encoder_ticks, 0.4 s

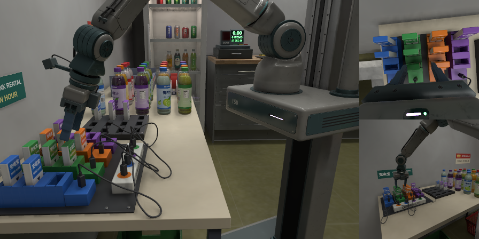R joints 14 50 25 90 -52 33 63, 703 -7 129, 32 -13 -94, -37 -93 0, 64. Torso joints 590. Base. Camera 706 686 357, -38 -87 -30, -92 40 0
2211,2618,2328,3070,1457,2426,2766,64,590,0,0,2048

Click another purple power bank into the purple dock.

2336,2554,2335,3189,1442,2356,2712,64,591,0,0,2048
